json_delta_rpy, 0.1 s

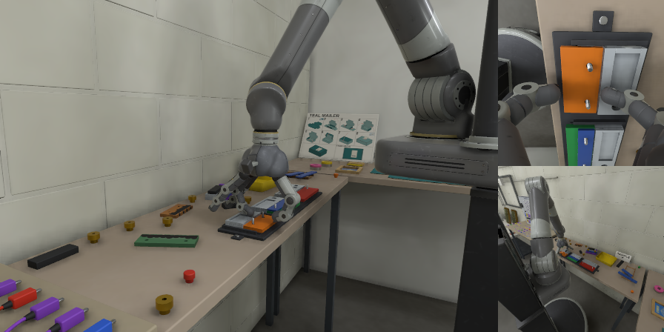R 343 352 832, 2 0 -100, 98 19 2, 49, tips 0 -37 159, 30 122 158, 0 35 161, -30 117 164. Base. Camera -129 963 1085, 64 -75 -17, -76 -65 1

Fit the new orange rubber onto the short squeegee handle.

{"arm": {"position": {"x": 0.1, "y": -0.7, "z": 2.3}, "grip": 0.34, "index": {"index_x": 0.0, "index_y": 1.1, "index_z": -0.8}, "ring": {"ring_x": 0.0, "ring_y": -1.1, "ring_z": 1.5}}}
